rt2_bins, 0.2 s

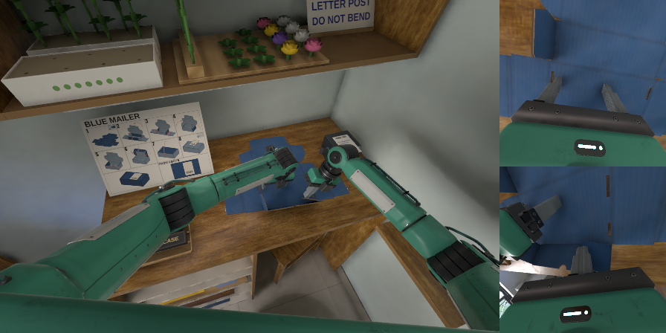R 601 -180 54, -8 35 -93, 24 -90 -36, 0. L 664 -60 17, 25 7 -97, 26 -97 0, 80. Base. Camera 128 5 744, 65 4 -76, 7 -100 0

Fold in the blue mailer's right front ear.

0 127 128 128 128 128 128 254 128 128 128 128 128 128 69 128 128 128
